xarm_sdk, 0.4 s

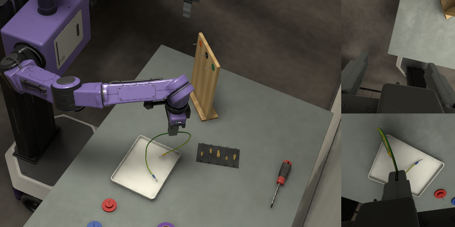R 633 -213 194, -1 0 -100, 55 -84 0, 3. L 489 322 275, 0 0 -100, 0 -100 0, 94. Base. Camera 918 -1211 1541, -18 61 -77, 92 38 8
right.set_servo_cartesian([632.9, -213.5, 194.3, -179.9, 0.4, 33.2])
right.set_gripper_position(26)
left.set_servo_cartesian([488.7, 321.7, 274.5, -180.0, 0.0, 0.0])
left.set_gripper_position(850)
base.move(0.0, 0.0, 0.0)

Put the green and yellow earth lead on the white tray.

right.set_servo_cartesian([644.5, -229.1, 164.6, -180.0, -0.1, 2.0])
right.set_gripper_position(0)
left.set_servo_cartesian([488.3, 321.4, 274.8, -180.0, 0.0, 0.0])
base.move(0.3, 0.0, 0.0)
